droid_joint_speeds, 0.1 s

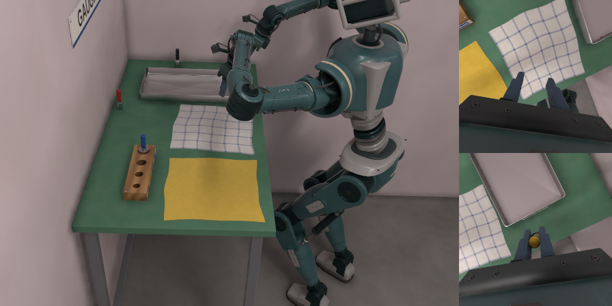R joints 109 25 -105 98 -93 64 -129, 526 -29 163, 39 18 -90, 42 -91 0, 15. L joints 127 74 -108 130 96 -88 54, 375 288 202, 27 -1 -96, -1 -100 1, 44. Torso joints 347. Base. Camera -513 1448 1037, 48 -64 -60, -78 -62 5

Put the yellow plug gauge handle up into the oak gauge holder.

[0.01, 0.01, 0.01, -0.01, 0.02, 0.02, -0.02, 1.00, 0.00, 0.00, 0.00, 0.00, 0.00, 0.00, 0.00, 0.60, -0.002, 0.000, 0.000, 0.00]
